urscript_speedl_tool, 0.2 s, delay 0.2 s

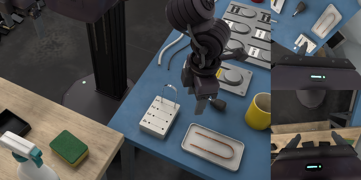R -322 509 657, 0 100 0, 89 0 -46, 110. L 160 574 439, 2 100 0, 13 0 -99, 58. Camera 1597, 0 77 64, 100 0 0

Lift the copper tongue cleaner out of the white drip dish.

speedl(in_tool([0.000, 0.000, 0.000, 0.00, 0.00, 0.00]), a=5) # right
rq_move(0) # right
speedl(in_tool([0.141, 0.075, 0.147, 0.02, 0.02, 0.85]), a=5) # left
rq_move(121) # left
